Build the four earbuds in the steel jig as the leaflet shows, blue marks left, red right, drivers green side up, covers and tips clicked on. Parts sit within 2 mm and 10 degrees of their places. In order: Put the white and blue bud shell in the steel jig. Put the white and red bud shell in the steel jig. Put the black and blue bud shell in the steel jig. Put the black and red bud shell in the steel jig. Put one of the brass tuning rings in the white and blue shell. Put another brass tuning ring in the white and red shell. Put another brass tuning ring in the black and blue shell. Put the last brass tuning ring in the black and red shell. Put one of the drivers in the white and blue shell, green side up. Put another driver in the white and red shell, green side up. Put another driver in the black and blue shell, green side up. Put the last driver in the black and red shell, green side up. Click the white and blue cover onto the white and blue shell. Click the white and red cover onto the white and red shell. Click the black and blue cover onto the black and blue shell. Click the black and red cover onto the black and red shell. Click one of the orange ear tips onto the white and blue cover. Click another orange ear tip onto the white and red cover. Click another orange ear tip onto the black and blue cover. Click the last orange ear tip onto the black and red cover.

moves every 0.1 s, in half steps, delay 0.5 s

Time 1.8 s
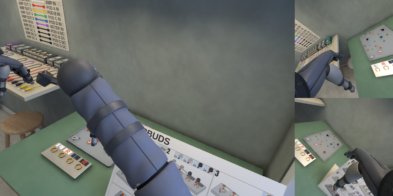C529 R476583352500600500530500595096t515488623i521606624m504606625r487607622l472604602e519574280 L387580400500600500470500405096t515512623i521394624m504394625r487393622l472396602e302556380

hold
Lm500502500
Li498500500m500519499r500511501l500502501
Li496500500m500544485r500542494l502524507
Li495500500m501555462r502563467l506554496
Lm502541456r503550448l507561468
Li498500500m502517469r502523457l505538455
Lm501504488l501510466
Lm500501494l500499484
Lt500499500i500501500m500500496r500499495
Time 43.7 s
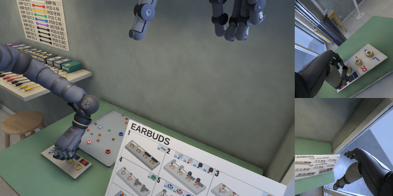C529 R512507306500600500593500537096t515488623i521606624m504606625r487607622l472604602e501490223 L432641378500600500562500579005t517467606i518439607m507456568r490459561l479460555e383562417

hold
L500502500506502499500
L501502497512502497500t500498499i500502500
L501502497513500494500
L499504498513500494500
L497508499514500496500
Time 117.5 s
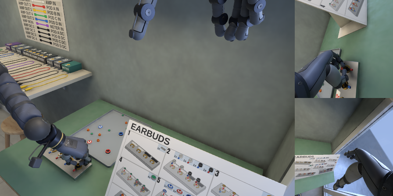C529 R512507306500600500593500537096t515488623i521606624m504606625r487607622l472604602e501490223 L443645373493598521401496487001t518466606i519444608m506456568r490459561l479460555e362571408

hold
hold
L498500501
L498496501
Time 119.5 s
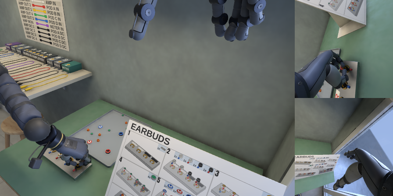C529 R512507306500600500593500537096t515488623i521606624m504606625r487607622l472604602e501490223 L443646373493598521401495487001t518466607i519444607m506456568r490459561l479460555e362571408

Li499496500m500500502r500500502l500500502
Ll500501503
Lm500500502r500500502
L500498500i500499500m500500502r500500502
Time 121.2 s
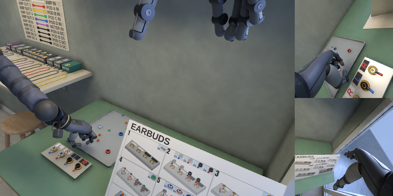C529 R512507306500600500593500537096t515488623i521606624m504606625r487607622l472604602e501490223 L442641396497600502416499445007t518469607i518438608m506457574r491460566l479461559e358556414

L500516529501486502500
L499512512503492501500
L499506503
hold
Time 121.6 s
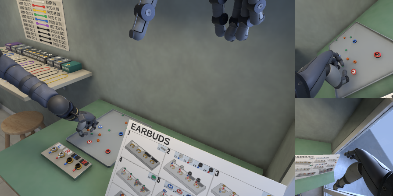C529 R512507306500600500593500537096t515488623i521606624m504606625r487607622l472604602e501490223 L441642416500600499449500414007t518469607i518438608m506457574r491460566l479461559e358558414

hold
hold
hold
hold
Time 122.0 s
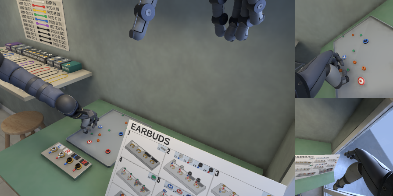C529 R512507306500600500593500537096t515488623i521606624m504606625r487607622l472604602e501490223 L441645423500600500461500408007t518469607i518438608m506457574r491460566l479461559e359561412

L500508500
L500516500
L499524498
L499526498
L500522500
L502514499
L500508500
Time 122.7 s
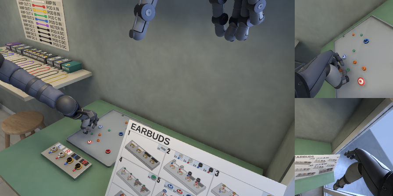C529 R512507306500600500593500537096t515488623i521606624m504606625r487607622l472604602e501490223 L441647424500600500461500408007t518469607i518438608m506457574r491460566l479461559e359563412

L500504500
Lt500499500
hold
hold
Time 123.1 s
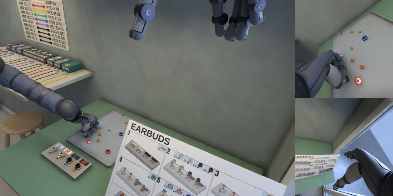C529 R512507306500600500593500537096t515488623i521606624m504606625r487607622l472604602e501490223 L441651423500600500461500408007t518469607i518438608m506457574r491460566l479461559e360566410

L500500500t500495500i501505501
L500496500
Li500505500
Lt500501500i500501499
Lt500501499i500502498m500500499r499500499
Lm500500497r499500498l500500498
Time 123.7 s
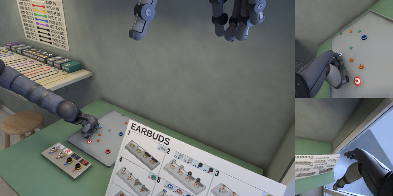C529 R512507306500600500593500537096t515488623i521606624m504606625r487607622l472604602e501490223 L441652423500600500461500408006t518468606i518438607m506457574r491460566l479461559e360566410

Lt500499499i500503499r500500497
Lm500500497r500500497l500500497
Lm500500497r500499498
Lt500498499r500499498l500499498
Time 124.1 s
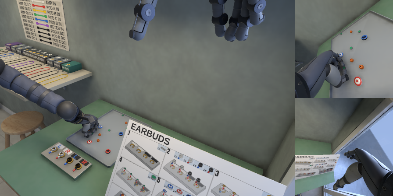C529 R512507306500600500593500537096t515488623i521606624m504606625r487607622l472604602e501490223 L441652423500600500461500408001t518465607i519442608m506457574r491460566l479461559e360566410

L500498500
L500486500m500500499
L497472497500498500500
L489458490500492500500e496468515
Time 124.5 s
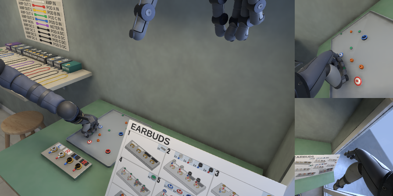C529 R512507306500600500593500537096t515488623i521606624m504606625r487607622l472604602e501490223 L441652423500600500461500408001t518466606i519443607m506456571r490460562l479461556e360566410

L477454478500482500500
L463462462500474500500
L451476450498470501500
L448488447498466501500
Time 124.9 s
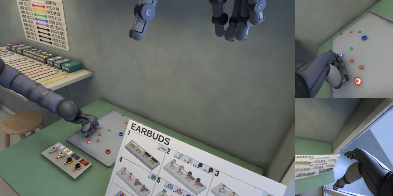C529 R512507306500600500593500537096t515488623i521606624m504606625r487607622l472604602e501490223 L441650423500600500461500408001t518466606i519443608m507456568r490459561l478460555e359564411

L451496450500466500500
L454498451501466502500
L452498451501466502500
L450498448500466500500e487524482
